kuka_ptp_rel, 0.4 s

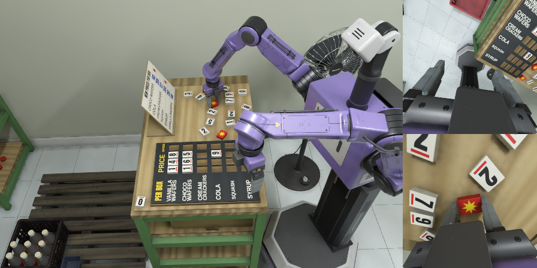R joints 141 36 -41 98 16 -36 -145, 335 -599 32, 0 0 -100, 99 12 0, 43. L joints 159 3 28 78 20 -102 58, 500 100 404, 0 0 -100, 0 -100 0, 94. Torso joints 786. Base. Camera 801 624 1262, -20 -63 -75, -93 35 -5

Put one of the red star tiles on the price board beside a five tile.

R: PTP_REL {A1 2.90, A2 -3.02, A3 -1.55, A4 1.79, A5 0.93, A6 -2.27, A7 1.05}
R: GRIP(32.8)
L: PTP_REL {A1 0.15, A2 0.17, A3 -0.05, A4 0.30, A5 -0.12, A6 0.20, A7 -0.13}
